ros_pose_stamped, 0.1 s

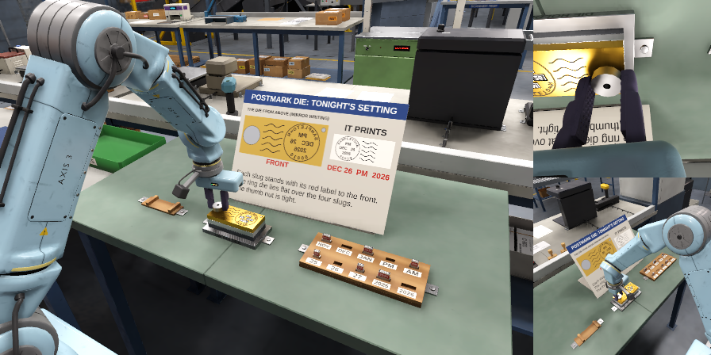R 528 9 66, -1 1 -100, -17 99 1, 26. Base. Camera -10 -473 542, 74 45 -51, 49 -87 -6
pose: {position: {x: 0.5283, y: 0.0085, z: 0.0656}, orientation: {x: 0.084, y: -0.996, z: -0.003, w: 0.003}}
gripper: {position: 0.0262}
base: {forward: 0.0000, left: 0.0000, turn_left: 0.000}

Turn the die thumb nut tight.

pose: {position: {x: 0.5350, y: 0.0063, z: 0.0646}, orientation: {x: -0.173, y: -0.985, z: 0.001, w: 0.004}}
gripper: {position: 0.0166}
base: {forward: 0.0000, left: -0.0001, turn_left: 0.000}
